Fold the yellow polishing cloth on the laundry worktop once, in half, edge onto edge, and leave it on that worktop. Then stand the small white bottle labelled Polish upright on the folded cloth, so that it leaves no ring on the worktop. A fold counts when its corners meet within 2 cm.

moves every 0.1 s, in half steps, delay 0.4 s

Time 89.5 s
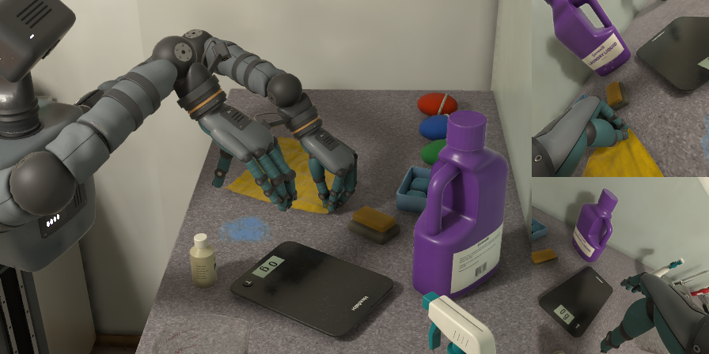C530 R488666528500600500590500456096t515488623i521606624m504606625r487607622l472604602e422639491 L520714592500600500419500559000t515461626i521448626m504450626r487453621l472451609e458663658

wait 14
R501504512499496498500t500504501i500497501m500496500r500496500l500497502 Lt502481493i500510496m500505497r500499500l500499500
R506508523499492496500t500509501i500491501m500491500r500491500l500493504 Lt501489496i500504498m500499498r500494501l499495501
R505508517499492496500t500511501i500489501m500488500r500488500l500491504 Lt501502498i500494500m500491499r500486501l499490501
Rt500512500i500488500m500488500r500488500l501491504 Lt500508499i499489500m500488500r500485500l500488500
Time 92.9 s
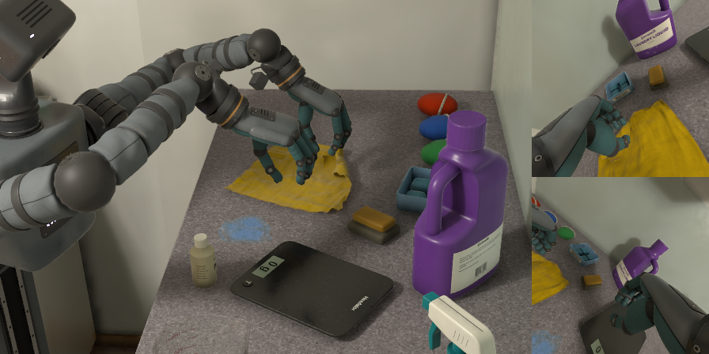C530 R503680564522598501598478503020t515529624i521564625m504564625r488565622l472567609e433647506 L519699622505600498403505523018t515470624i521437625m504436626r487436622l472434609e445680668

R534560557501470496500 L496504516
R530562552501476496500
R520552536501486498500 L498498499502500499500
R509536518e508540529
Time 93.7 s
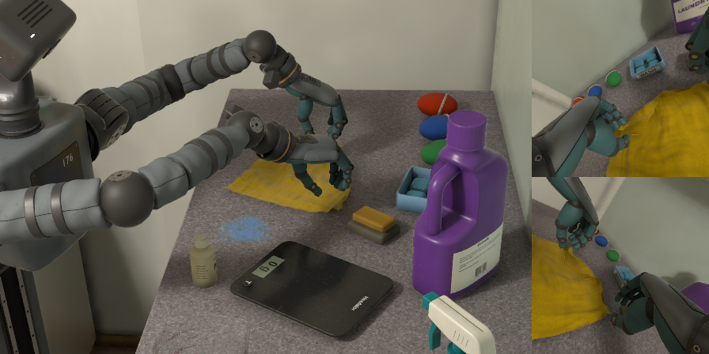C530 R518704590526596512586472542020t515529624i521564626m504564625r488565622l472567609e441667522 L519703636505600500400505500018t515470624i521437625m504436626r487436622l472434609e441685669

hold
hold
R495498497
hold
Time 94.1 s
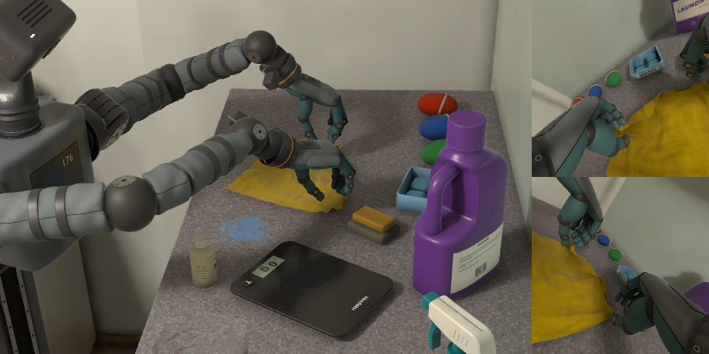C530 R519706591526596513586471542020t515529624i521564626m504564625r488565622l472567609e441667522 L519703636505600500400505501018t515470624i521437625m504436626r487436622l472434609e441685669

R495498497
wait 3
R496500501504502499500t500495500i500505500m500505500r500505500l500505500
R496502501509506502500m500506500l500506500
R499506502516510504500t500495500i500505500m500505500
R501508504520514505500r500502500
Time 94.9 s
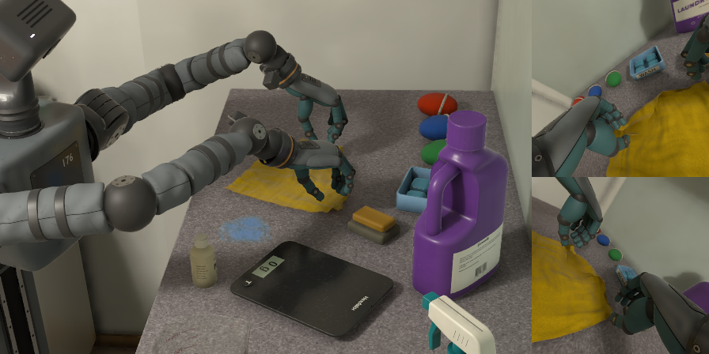C530 R519705590526596513586471542020t515529624i521564626m504564625r488565622l472567609e441667522 L519703636505600500400505501018t515470624i521437625m504436626r487436622l472434609e441685669

R501510504522518506500
R499512504523518508500
R501520504518512506500
R503526503511508503500
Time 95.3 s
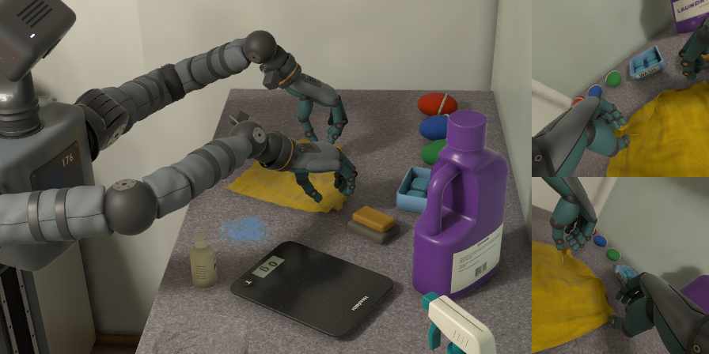C530 R519706591525595519589470534030t515524624i521569626m504570625r488570622l472572609e442668521 L519703636505600500400505501018t515470624i521437625m504436626r487436622l472434609e441685669

R501526502
R496522501502502499500
R496512499
hold
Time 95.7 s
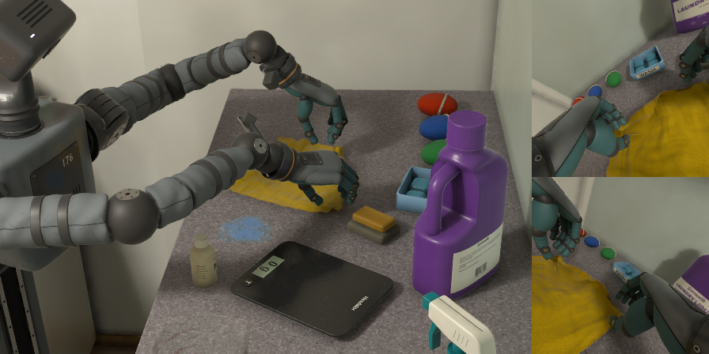C530 R520711593523592531594470519031t515524624i521570626m504570625r488570622l472572609e442673522 L519703636505600500400505501018t515470624i521437625m504436626r487436622l472434609e441685669

hold
hold
R497502497505500505500t499498500 L498498499
R499502496511500510500
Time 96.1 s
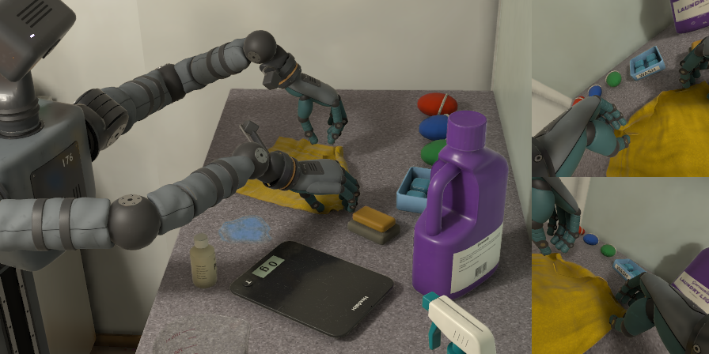C530 R520714593523592532594470518030t516525624i521570626m504570625r488570622l472572609e442675522 L519703636505600500400505501018t515470624i521437625m504436626r487436622l472434609e441685669

R501502496513500511500
R499502496511500510500
R497502497508500506500
Rt499498501
hold
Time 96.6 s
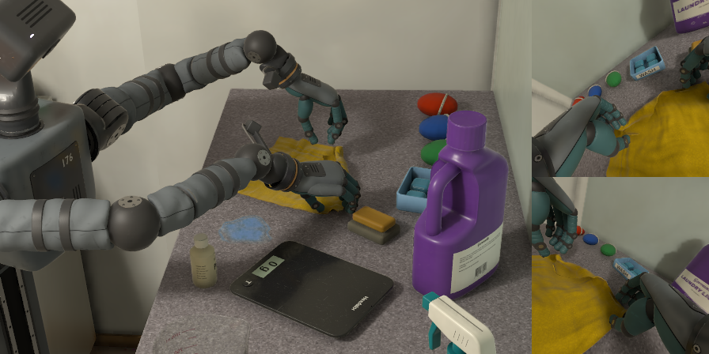C530 R521714593519591536595474516030t515525624i521570626m504570625r488570622l472572609e442676522 L519703636505600500400505501018t515470624i521437625m504436626r487436622l472434609e441685669

Rt500500501i500496500m500497500r500497500l500497500
R496502499t500504500i500494500m500495500r500494500l500495500
Rt500505500i500494500m500495500l500495500
Rt500505500i500494500m500495500r500494500l500495500
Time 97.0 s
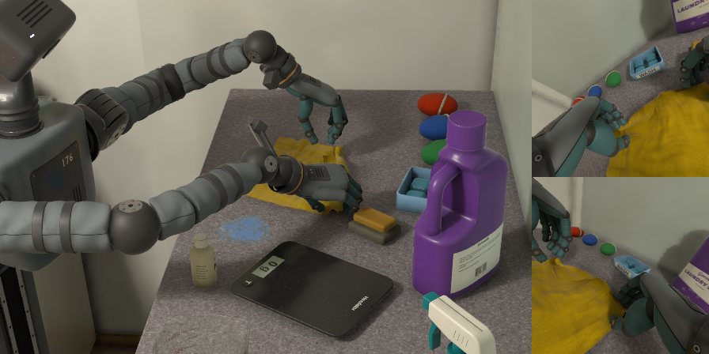C530 R521714593515590541596477515030t515525624i521570626m504570625r488570622l472572609e442677521 L519703636505600500400505501018t515470624i521437625m504436626r487436622l472434609e441685669

Rt499504500i500494500m500495500r500494500l500494500
Rt499504500i500494500m500495500r500494500l500494500
Rt499504500i500493500m500494500r500494500l500494500
Rt499505500i500493500m500494500r500494500l500494500
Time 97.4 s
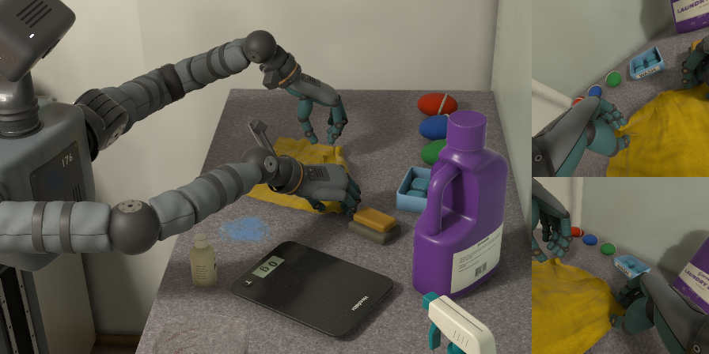C530 R521714593515590541596477515021t516529624i521564626m504565626r488565622l472568609e442677521 L519703636505600500400505501018t515470624i521437625m504436626r487436622l472434609e441685669

Rt500505500i500493500m500494500r500494499l500494500
Rt500505500i500493499m500494500r500493499l500494500
Rt500505500i500493498m500494500r500493499l501494500
Rt500505500m500494500l501494500
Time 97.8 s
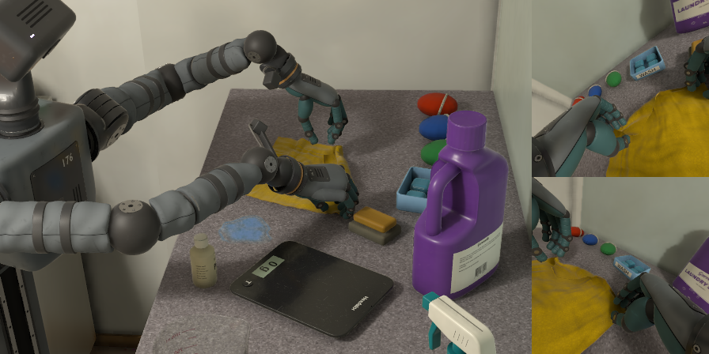C530 R521714593515590541596477515009t515533625i521557626m504559626r487559622l472561609e442677521 L519703636505600500400505501018t515470624i521437625m504436626r487436622l472434609e441685669

Rt500506500m500494500r500494500l501495500
R496504499498502501500t500507499m500496499r500494500
Rt500508499
R493506498496502499500t501506498i499498499m500498499
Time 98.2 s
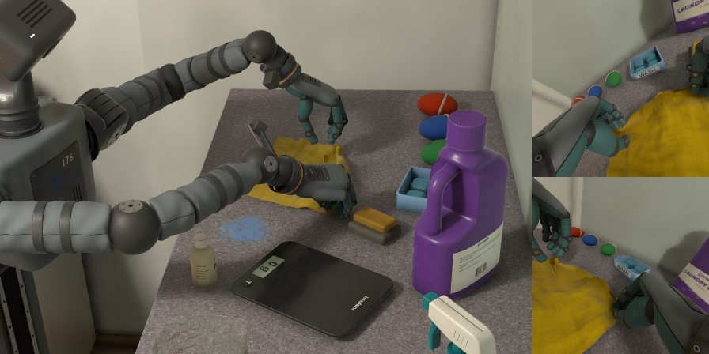C530 R521714593516590541596477515000t515538625i521549625m504552626r487553622l472553610e442677521 L519703636505600500400505501018t515470624i521437625m504436626r487436622l472434609e441685669

R493508498495502497500t501511496i499495498m500496498
R494508500495502495500t502516494i499491497m501495498
R494506500495502495500t502516493m501495497
R493506498495502497500t502515494i499490496r501498499
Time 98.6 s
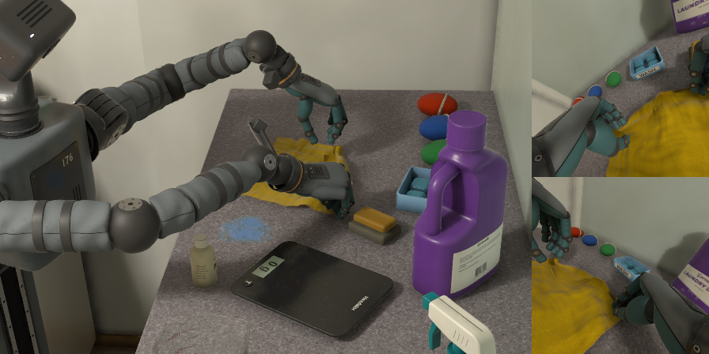C530 R521714593516590539596476515000t514541626i522551626m504548626r487550623l473549610e442676522 L519703636505600500400505501018t515470624i521437625m504436626r487436622l472434609e441685669

R493506498496502499500m500495497
hold
hold
hold
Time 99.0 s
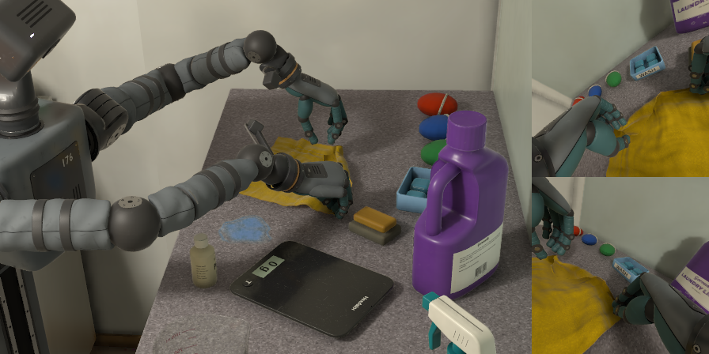C530 R521714593521591535595473515000t515543624i522551626m504548626r487549623l473549610e442676522 L519703636505600500400505501018t515470624i521437625m504436626r487436622l472434609e441685669

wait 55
R496496499t502513495i498492497m501497498r500499499l499501500
R496488499503500503500t501503498i499500499m500505500r499507501l498507501
R496482499505498503500t501489500i500511501m500511501r500512500l498514501
R498482499505498503500t500482500i501515500m500515500r500515500l500516500
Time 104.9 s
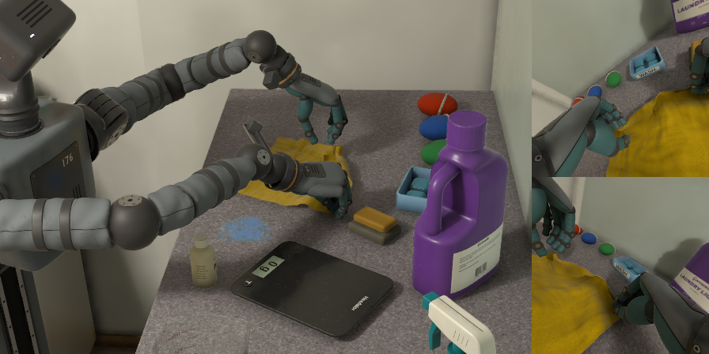C530 R521714593521592534595473515000t515543624i522551626m503547625r487549622l473549610e442675522 L519703636505600500400505501018t515470624i521437625m504436626r487436622l472434609e441685669

R498486499t500484501i500514500r501514499l501514499
R498490499502500501500m500511499r500509499l501508499
R496494499502500501500m500507500r500506500l501505499
R496498499
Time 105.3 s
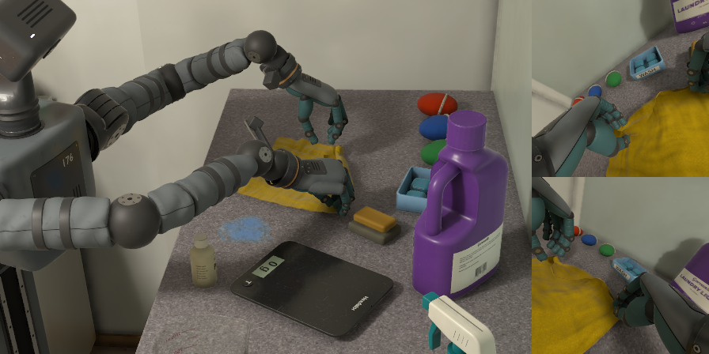C530 R521712593519591536595474515000t515540624i521556626m504554626r487556622l471558611e442675522 L519703636505600500400505501018t515470624i521437625m504436626r487436622l472434609e441685669

hold
hold
hold
hold
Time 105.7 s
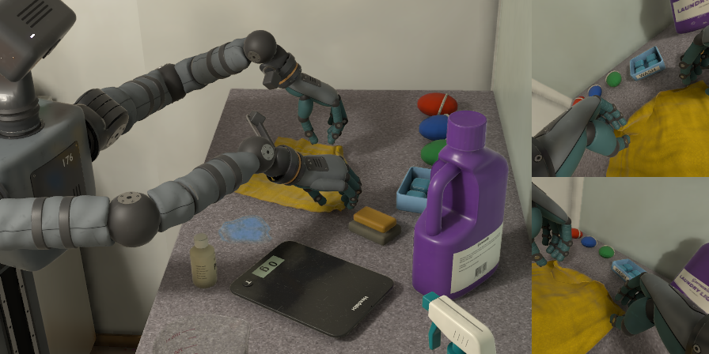C530 R521711593518591537596475515026t515526625i521567626m504568625r487568622l473570609e442674522 L519703636505600500400505501018t515470624i521437625m504436626r487436622l472434609e441685669

hold
R494500500
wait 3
R501508498503504503500t500498500i500503500m500502500r500502500l500502500
R503516497505508505500
R501516498505506503500
R499514498
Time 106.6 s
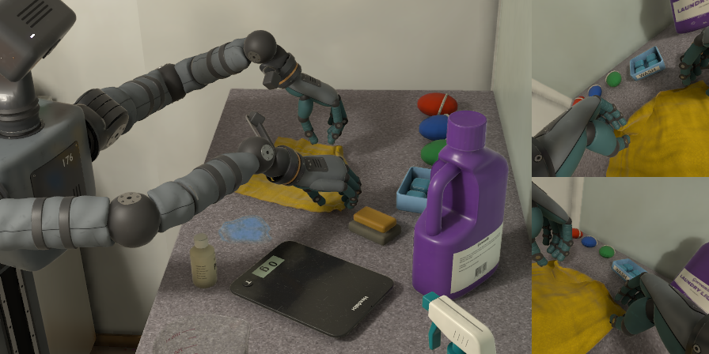C530 R521711593518591537596475515026t515526625i521567626m504568625r487568622l473570609e442674522 L519703636505600500400505501018t515470624i521437625m504436626r487436622l472434609e441685669

hold
R495504497t500502500i500497500m500497500r500497500l500497500
R493504498t500505499i500496499m500499500r500493500l500494500
R491504498498502499500t500509498i500494499m500498499l500494500
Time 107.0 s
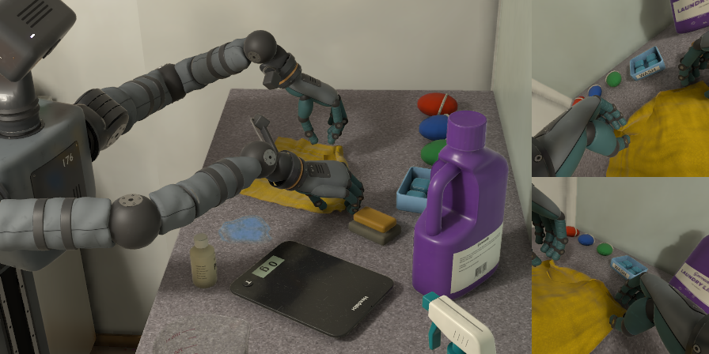C530 R522714593517590540597477511030t515524625i521570626m504570625r487570622l473572609e442676523 L519703636505600500400505501018t515470624i521437625m504436626r487436622l472434609e441685669

R491504498497502497500t501513497i499493498m500497499r500495500l500495500
R489500499497502495500t500508498i500496499m500498499
R489498497496502493500t500506498i500496499m500497499
R487498499494502493500t500502500m500498500r500498500l500498500
